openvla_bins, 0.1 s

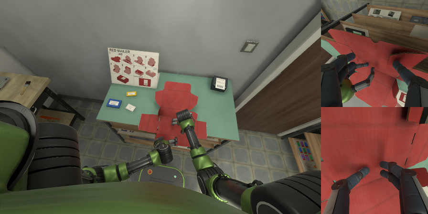R 120 126 973, -36 24 90, -92 -25 -30, 23, tips 0 -20 145, 12 20 147, -12 20 147. L 56 221 893, 43 -7 90, -90 -4 43, 85, tips 0 51 146, 12 -51 147, -12 -51 147. Base. Camera 935, 0 -49 -87

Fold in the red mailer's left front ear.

128 128 128 128 128 128 108 128 128 128 128 128 128 128 128 128 119 124 123 128 128 128 173 128 129 128 128 128 128 128 128 128 128 128 128
